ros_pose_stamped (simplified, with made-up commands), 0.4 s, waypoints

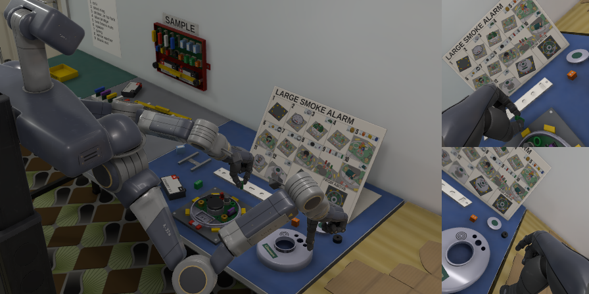R 428 -537 111, 0 0 -100, 100 0 0, 48, tips 15 3 125, 15 90 126, 6 43 74, -10 40 66, -21 39 60. L 493 -217 91, 6 -1 -100, -99 11 -6, 0, tips 15 -36 124, 16 -57 126, 7 -44 65, -10 -42 57, -22 -41 52. Base. Camera -545 -1124 1070, 61 59 -53, 69 -73 -1
right_pose: {position: {x: 0.4283, y: -0.5374, z: 0.1113}, orientation: {x: -0.709, y: -0.705, z: 0.000, w: 0.001}}
right_gripper: {position: 0.0484}
right_thumb: {thumb_x: 0.0149, thumb_y: 0.0035, thumb_z: 0.1245}
right_index: {index_x: 0.0150, index_y: 0.0903, index_z: 0.1255}
right_middle: {middle_x: 0.0065, middle_y: 0.0434, middle_z: 0.0740}
right_ring: {ring_x: -0.0098, ring_y: 0.0404, ring_z: 0.0659}
right_little: {little_x: -0.0209, little_y: 0.0387, little_z: 0.0600}
left_pose: {position: {x: 0.4931, y: -0.2173, z: 0.0910}, orientation: {x: -0.666, y: 0.745, z: -0.024, w: 0.019}}
left_gripper: {position: 0.0000}
left_thumb: {thumb_x: 0.0152, thumb_y: -0.0361, thumb_z: 0.1241}
left_index: {index_x: 0.0160, index_y: -0.0565, index_z: 0.1257}
left_middle: {middle_x: 0.0066, middle_y: -0.0441, middle_z: 0.0650}
left_ring: {ring_x: -0.0096, ring_y: -0.0424, ring_z: 0.0572}
left_little: {little_x: -0.0217, little_y: -0.0415, little_z: 0.0518}
base: {forward: 0.0000, left: 0.0000, turn_left: 0.000}

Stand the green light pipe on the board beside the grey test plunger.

right_pose: {position: {x: 0.4280, y: -0.5373, z: 0.1113}, orientation: {x: -0.709, y: -0.705, z: 0.001, w: 0.001}}
right_thumb: {thumb_x: 0.0146, thumb_y: 0.0034, thumb_z: 0.1244}
right_index: {index_x: 0.0150, index_y: 0.0905, index_z: 0.1255}
right_middle: {middle_x: 0.0065, middle_y: 0.0433, middle_z: 0.0740}
right_ring: {ring_x: -0.0099, ring_y: 0.0405, ring_z: 0.0656}
right_little: {little_x: -0.0206, little_y: 0.0386, little_z: 0.0600}
left_pose: {position: {x: 0.4585, y: -0.2139, z: 0.0671}, orientation: {x: -0.703, y: 0.710, z: -0.026, w: 0.025}}
left_thumb: {thumb_x: 0.0161, thumb_y: -0.0433, thumb_z: 0.1220}
left_index: {index_x: 0.0174, index_y: -0.0511, index_z: 0.1238}
left_middle: {middle_x: 0.0066, middle_y: -0.0441, middle_z: 0.0648}
left_ring: {ring_x: -0.0097, ring_y: -0.0426, ring_z: 0.0572}
left_little: {little_x: -0.0212, little_y: -0.0405, little_z: 0.0523}
base: {forward: 0.0000, left: 0.0003, turn_left: 0.000}
